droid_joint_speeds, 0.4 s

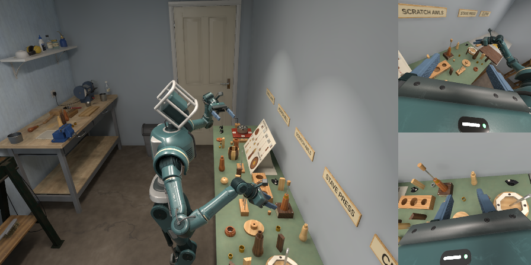R joints 26 61 -8 114 -120 67 16, 539 -352 255, 77 19 -61, 22 -98 -3, 55. L joints 61 53 -3 135 -80 81 27, 348 153 482, 53 -77 -35, -79 -60 12, 110. Torso joints 461. Base. Camera 254 -1254 1076, -5 89 -45, 100 4 -2

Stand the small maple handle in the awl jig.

[0.60, -0.60, -0.63, -0.74, -0.66, 0.18, 0.16, 0.50, 0.00, 0.00, 0.00, 0.00, 0.00, 0.00, 0.00, 0.00, 0.000, 0.000, 0.000, 0.000]
